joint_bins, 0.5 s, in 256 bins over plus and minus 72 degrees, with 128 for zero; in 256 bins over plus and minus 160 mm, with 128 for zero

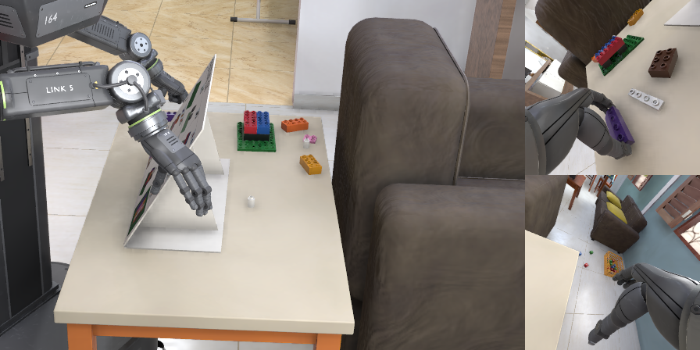R joints 54 58 -68 115 39 -68 59, 520 -228 242, 0 0 -100, 100 0 0, 81, tips 13 -10 103, 18 89 104, 3 90 105, -11 90 102, -24 88 86. L joints -57 0 48 99 75 -30 -46, 30 487 16, 0 0 -100, -85 -53 0, 59, tips 13 -3 105, 20 -75 106, 5 -75 105, -8 -34 52, -17 -33 47. Torso joints 671. Base. Camera 1198 -1279 923, -40 80 -45, 88 47 5

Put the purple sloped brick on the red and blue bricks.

128 128 128 128 128 128 128 255 128 128 128 128 128 128 128 128 128 128 128 128 128 128 128 133 133 131 140 104 117 156 139 127 134 129 128 125 128 128 125 129 128 127 125 128 128 126 128 128 128 128
